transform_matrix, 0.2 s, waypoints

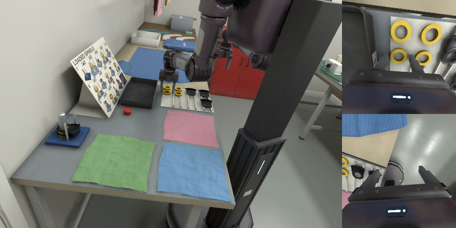R 494 -214 148, 0 0 -100, 0 -100 0, 110. L 477 156 26, 0 0 -100, -45 -89 0, 58. Base. Camera -538 678 606, 73 -41 -55, -42 -90 12
right matrix: 1.000 0.000 -0.002 0.494 0.000 -1.000 -0.001 -0.214 -0.002 0.001 -1.000 0.148; gripper: 0.110
left matrix: 0.893 -0.450 -0.002 0.477 -0.450 -0.893 -0.003 0.156 0.000 0.004 -1.000 0.026; gripper: 0.058
base: 0.000 0.000 0.000

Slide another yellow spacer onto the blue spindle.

right matrix: 1.000 0.000 -0.001 0.495 0.000 -1.000 -0.001 -0.214 -0.001 0.001 -1.000 0.148
left matrix: 0.894 -0.449 0.000 0.477 -0.449 -0.894 -0.004 0.156 0.002 0.004 -1.000 0.020
